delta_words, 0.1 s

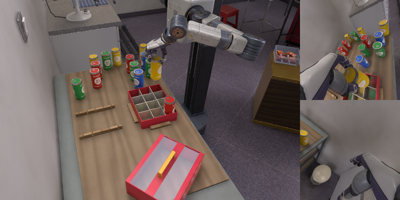R -287 515 1536, 0 100 0, -94 0 -34, 96, tips 15 -12 123, 21 106 124, 4 106 125, -13 107 122, -28 104 102. L 29 585 955, 0 100 1, 87 1 -50, 45, tips 15 -16 124, 24 -76 126, 7 -76 125, -10 -41 57, -22 -41 51. Camera 1649, 0 66 75, 100 0 0

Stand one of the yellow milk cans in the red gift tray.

R right 0 L right 1 up 2 near 54 ccw 2 close 15t501480496i499511498m500510497r499500500l500499500
